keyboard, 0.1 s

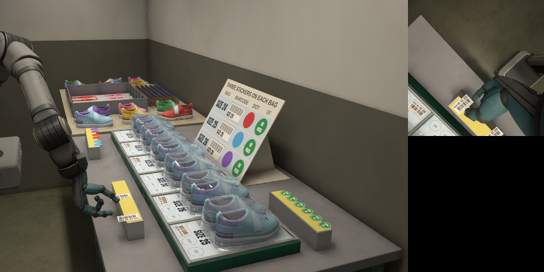R -212 447 863, 81 49 31, -46 87 -18, 11, tips 12 23 104, 13 56 105, 5 36 62. Base. Camera 505, 0 30 95, 100 -1 0

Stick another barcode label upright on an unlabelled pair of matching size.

> f4
